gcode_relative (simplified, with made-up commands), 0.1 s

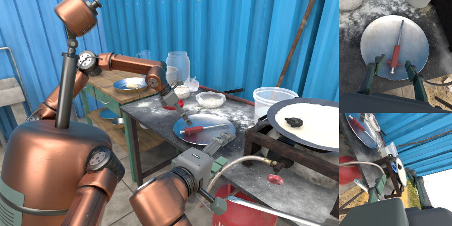R 246 -629 1052, 98 -11 -14, 13 -12 98, 69. L 620 -302 892, 39 -36 -85, -67 -74 0, 69. Camera -231 -783 1403, 74 51 -44, 55 -84 -4

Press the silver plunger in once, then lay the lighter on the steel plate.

T2 G91 G1 X-3.4 Y3.6 Z9.4 A0.0 B0.0 C0.0 S82.6
